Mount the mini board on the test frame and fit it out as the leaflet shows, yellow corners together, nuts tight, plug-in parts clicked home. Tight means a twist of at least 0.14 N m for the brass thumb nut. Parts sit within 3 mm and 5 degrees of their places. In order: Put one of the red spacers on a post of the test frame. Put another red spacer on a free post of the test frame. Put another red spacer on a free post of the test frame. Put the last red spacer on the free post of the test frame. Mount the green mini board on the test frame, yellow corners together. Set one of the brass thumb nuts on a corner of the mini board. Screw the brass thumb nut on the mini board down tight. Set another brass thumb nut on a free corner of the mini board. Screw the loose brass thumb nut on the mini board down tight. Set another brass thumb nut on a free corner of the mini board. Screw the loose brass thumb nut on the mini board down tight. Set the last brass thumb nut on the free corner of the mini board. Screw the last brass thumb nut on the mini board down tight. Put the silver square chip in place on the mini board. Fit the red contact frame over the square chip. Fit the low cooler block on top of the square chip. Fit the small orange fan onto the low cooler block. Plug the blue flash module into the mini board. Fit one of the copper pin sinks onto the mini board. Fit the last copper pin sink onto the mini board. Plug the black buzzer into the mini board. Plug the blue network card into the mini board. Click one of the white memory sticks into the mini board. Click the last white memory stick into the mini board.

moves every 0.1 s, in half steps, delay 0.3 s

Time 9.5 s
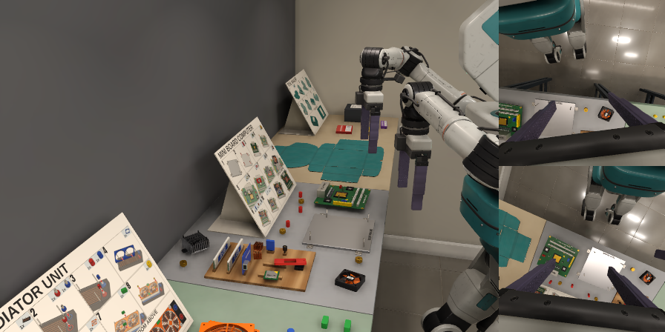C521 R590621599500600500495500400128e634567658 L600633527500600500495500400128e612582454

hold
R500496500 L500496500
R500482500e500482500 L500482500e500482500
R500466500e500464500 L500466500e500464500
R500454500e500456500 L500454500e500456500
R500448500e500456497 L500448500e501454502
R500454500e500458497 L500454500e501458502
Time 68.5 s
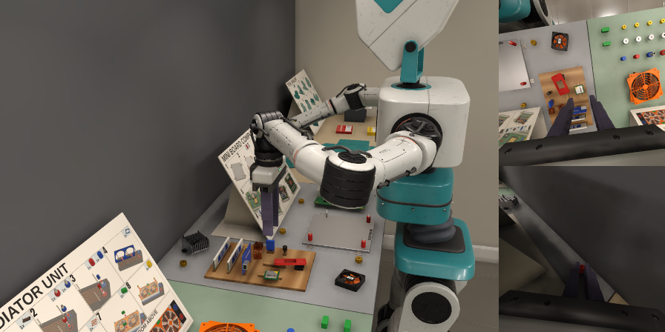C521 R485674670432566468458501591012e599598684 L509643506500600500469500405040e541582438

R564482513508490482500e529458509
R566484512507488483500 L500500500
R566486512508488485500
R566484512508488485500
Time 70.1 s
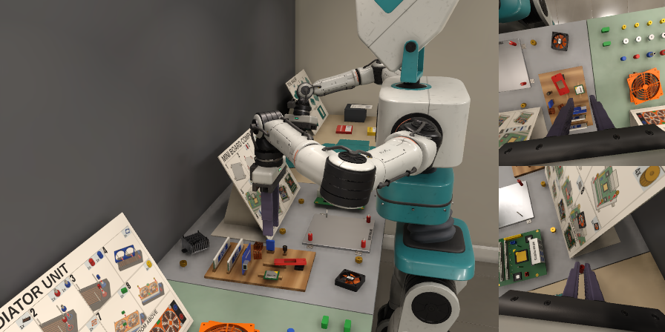C521 R541659666485593467426511566012e624580689 L510643506500600500469500405040e541582438

R522500434490478495500
R522500434492478497500
R520498435490478498500
R520498435490478498500
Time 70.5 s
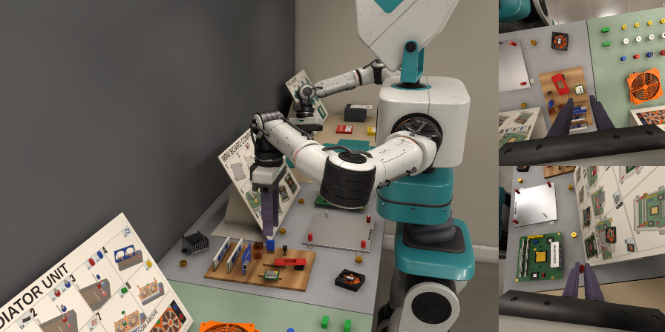C521 R546658652495592460416518551012e622580689 L509643506500600500469500405040e541582438

R520500435490478498500
R518500435489478499500
R512502434487478500500e469496495
R511504433489478502500
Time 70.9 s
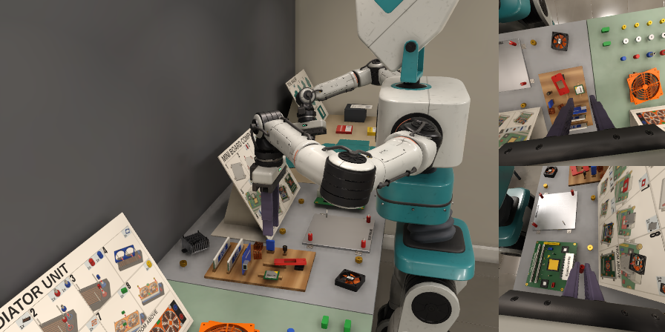C521 R551658637504589454409522535012e618580689 L509643506500600500469500405040e541582438

R508502433489480502500
R508502433487480500500
R509504434487480503500
R509504434485482505500
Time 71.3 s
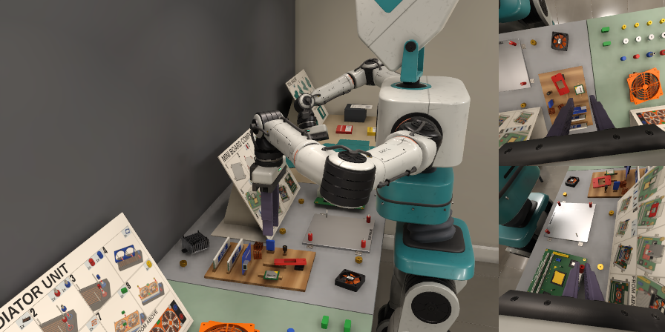C521 R553659622512585448404524517012e611580688 L509643506500600500469500405040e541582438

R506502434485482505500
R506502434487482503500e459506486
R509504434487482503500e461508486
R509506437483480504500e463518485 Le502492499
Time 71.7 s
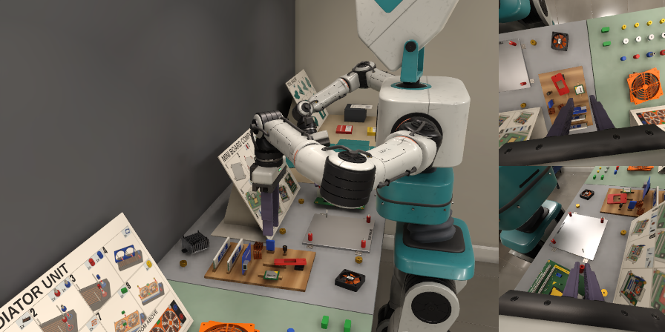C521 R555660608518579442402522500012e603583686 L510643506500600500469500405040e541582438

R508510451477474507500
R507516468472470511500
R504522483471470512500
R502522490471472512500
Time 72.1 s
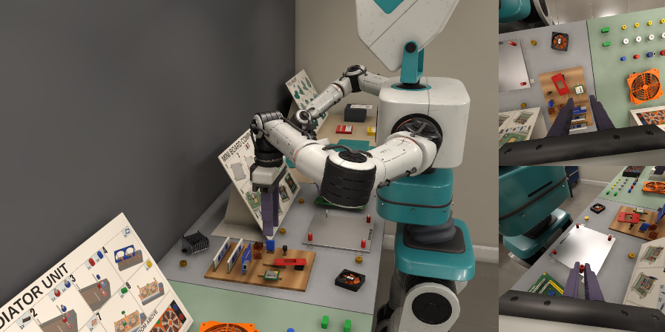C521 R557661594526572435403517480012e595587682 L509643506500600500469500405040e541581438

R503518495475478511500
R503514497484484509500
R502508499491492505500
hold
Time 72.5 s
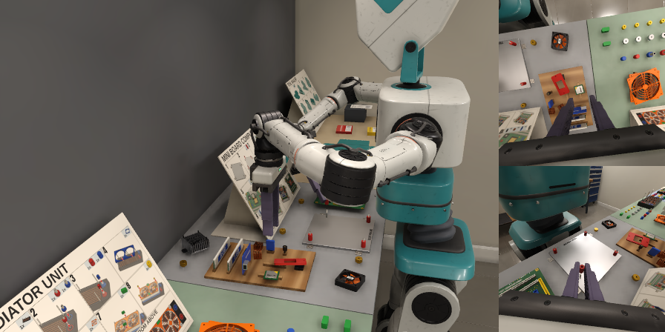C521 R558666591535559427409502459012e592597680 L509643506500600500469500405040e541581438

hold
hold
hold
hold
hold
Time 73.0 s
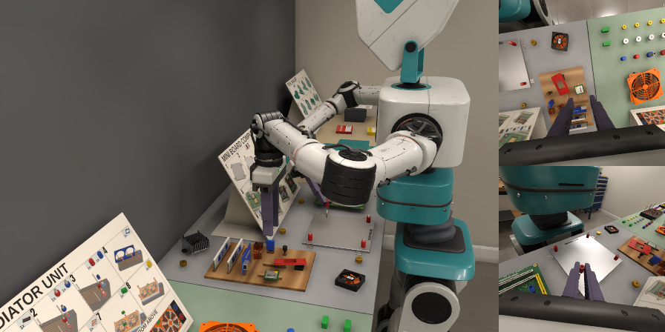C521 R558667591536557426410499455012e591599680 L509643506500600500469500405040e541581438

R500502503
R500504503502498499500
R500508503
R501510502
R501512502
R498512501
R499510498
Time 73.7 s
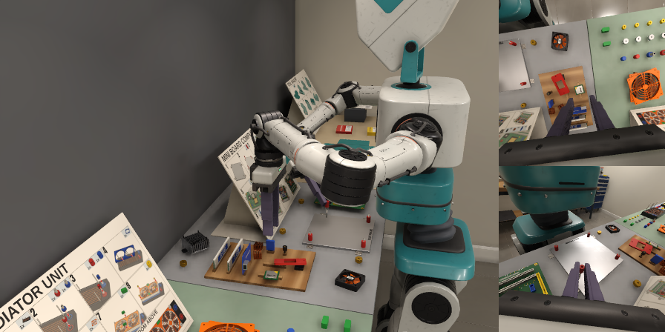C521 R558668592537558427411500455012e591599679 L509643506500600500469500405040e541581438

R500510500
R500512500
R498512501
R498512501
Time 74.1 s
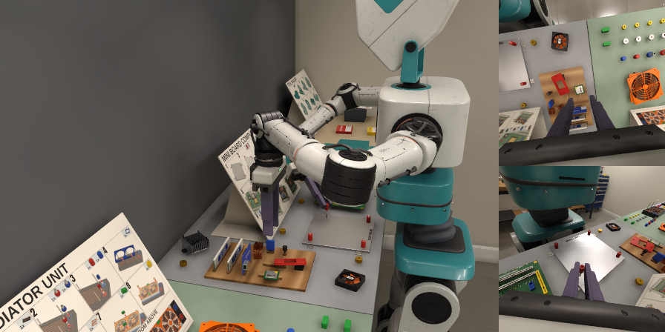C521 R558670592537558427411500455012e591601679 L509643506500600500469500405040e541581438

R498512501
R498512501
R498512501
R498512501
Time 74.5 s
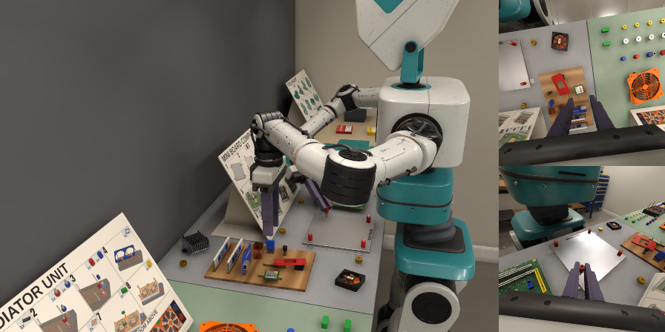C521 R558673592537557427411500455012e590602678 L509643506500600500469500405040e541581438

R498510501
R498510501
R498512501
R498510501
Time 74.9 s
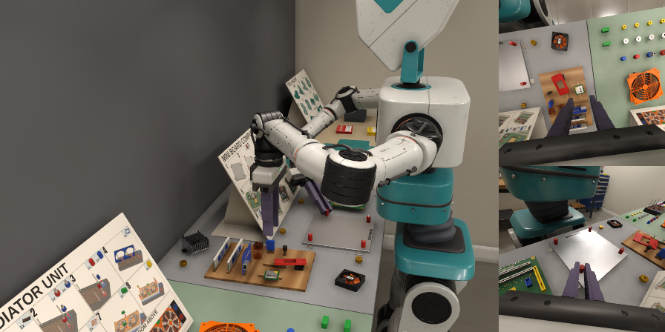C521 R558675592537557427411500455012e590603678 L509643506500600500469500405040e541581438

R500500500500500500500
hold
hold
hold
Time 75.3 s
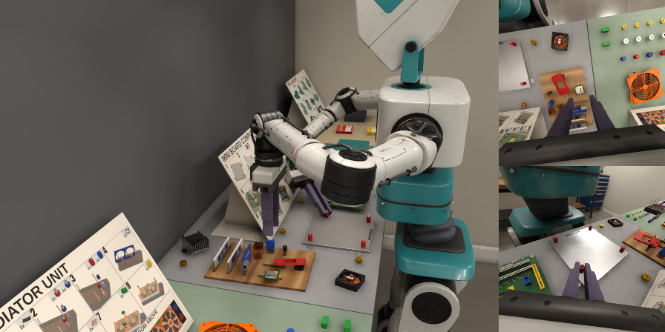C521 R558677592537557427411500454012e589604678 L509643506500600500469500405040e541581438

hold
hold
R500500500500500500510
R501500502500500500508
hold
hold
R500500500
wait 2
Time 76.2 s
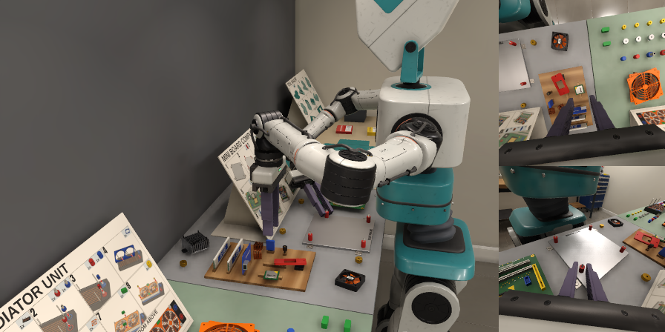C521 R558677592537557427411500455020e590604678 L509643506500600500469500405040e541581438

R500478500
R500454503501502502526
R500442513506502500500
R505444524511504498500
R504464536523512496500
R504488541534518494500
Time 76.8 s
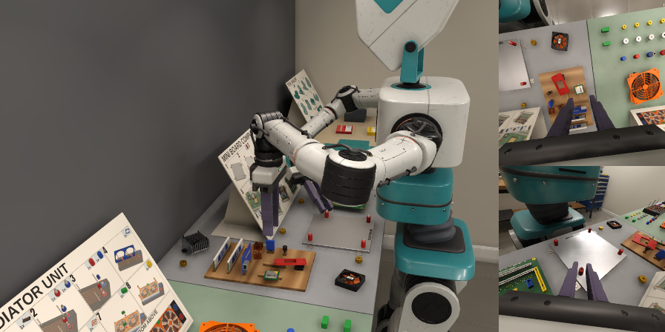C521 R558670592536558427410500455020e592600680 L509643506500600500469500405040e541581438

R504498544537520494500e518452511
R504500544537520497500
R504498547538522499500
R504498547537524500500
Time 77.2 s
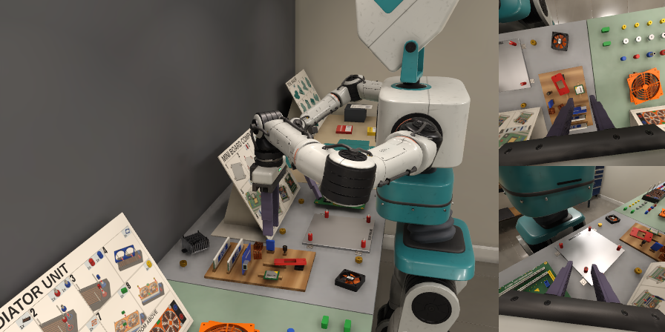C521 R559664601531571437407510466046e597589683 L510643506500600500469500405040e541581438

R502498546537524500500
R502498546535526501500
R504496547534526502500
R504496547534526505500
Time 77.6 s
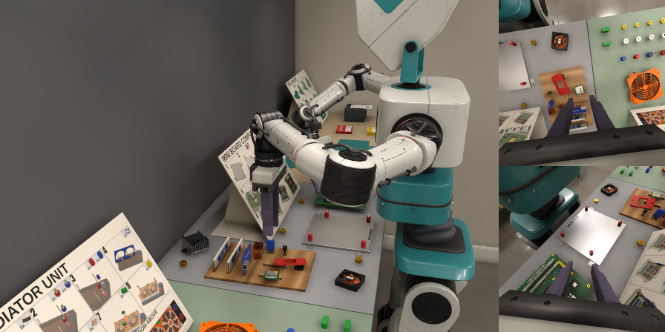C521 R560663611522587455402518487046e602581685 L510643506500600500469500405040e541581438

R502496548535528507500e517468501
R502494548533528508500
R502494546531528508500
R503496543526526509500
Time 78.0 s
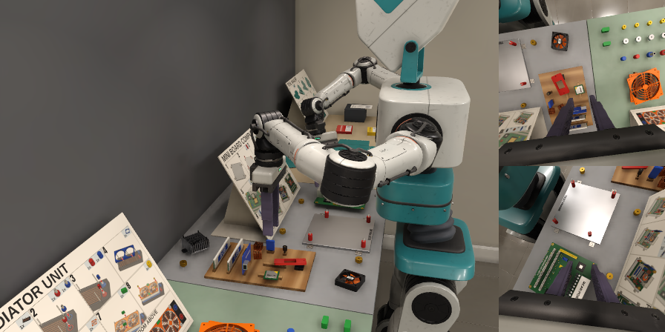C521 R561663621511596476402514512046e607575686 L509643506500600500469500405040e541581438

R504506541521520509500
R504516536512512505500
R503524521
R502526509503502500500
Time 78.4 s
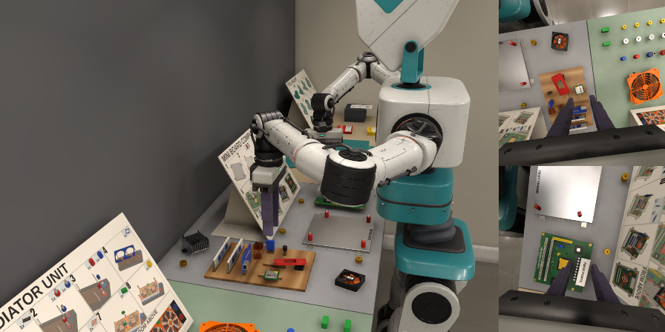C521 R561662631501600496406503533046e611573686 L509643506500600500469500405040e541581438

R503516503
R500504500
hold
hold
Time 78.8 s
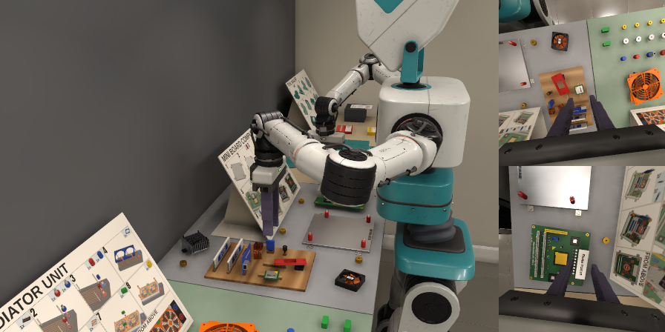C521 R562667636500600500407500537046e611575687 L509643506500600500469500405040e541581438

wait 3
R500512500499498498500
R500524500
R499530498
R499530498e495524504
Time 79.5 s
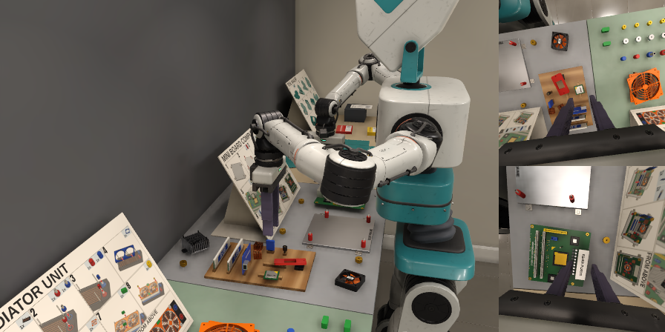C521 R562668636500600500407500537046e611575687 L510643506500600500469500405040e541581438

R500526500e497528503
R501520502e498518501
R500510500e503510503
hold
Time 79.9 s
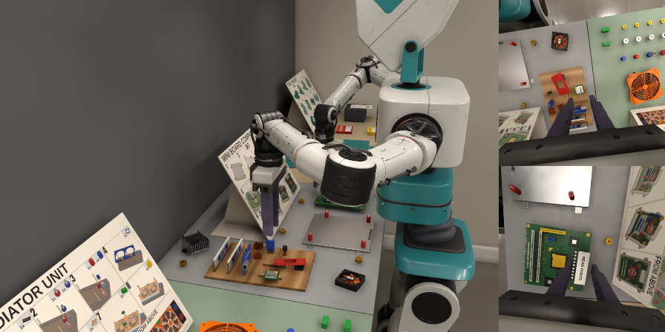C521 R562674635501600500407501537046e609580687 L509643506500600500469500405040e541581438

R500500500
hold
R500500500500498500460
R498500501500498500460
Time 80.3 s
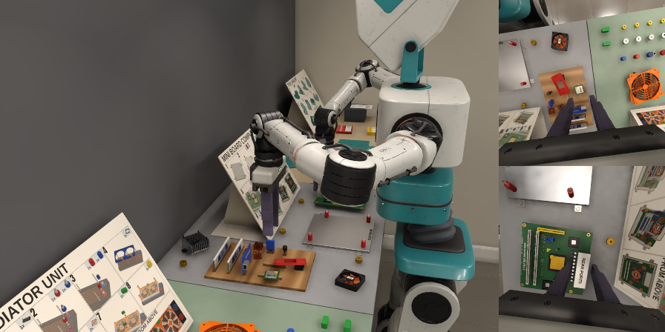C521 R562675635500600500407500537046e609581687 L509643506500600500469500405040e541581438

R498500501501500502460
hold
R500500500500500500461
hold
hold
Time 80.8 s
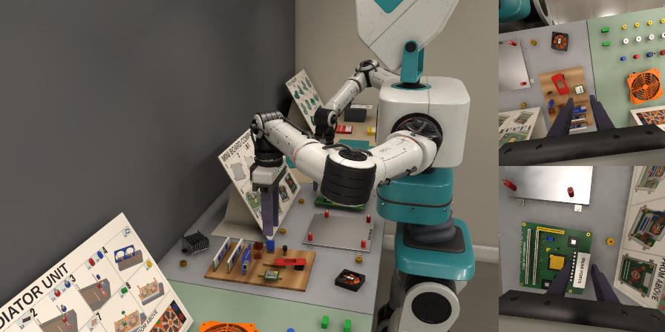C521 R561675636500600500407499536028e609581687 L509643506500600500469500405040e541581438

hold
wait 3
R502476499
R499454493
R491450465
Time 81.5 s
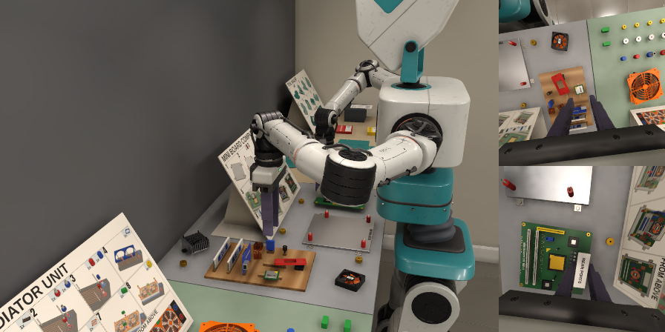C521 R561675636500600500407500536027e609581687 L509643506500600500469500405040e541581438

R485456434500498500500
R477474409499496498500e408468461
R476490399499496498500e393476447
R476498396500496500500e394488438
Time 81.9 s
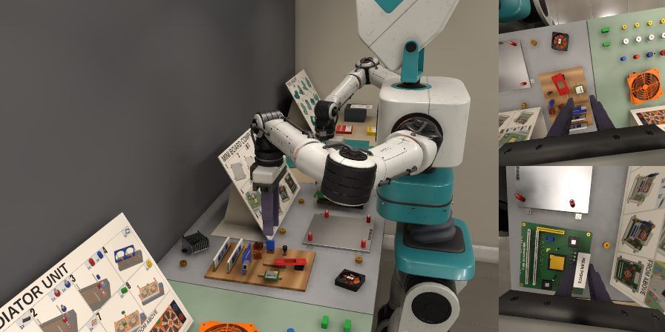C521 R560666628499600500407499536027e604577685 L510643506500600500469500405040e541581438

R477500401e405498436
R481500414499498498500e422500438
R484498429497496500500e443500446
R487498448e462500459
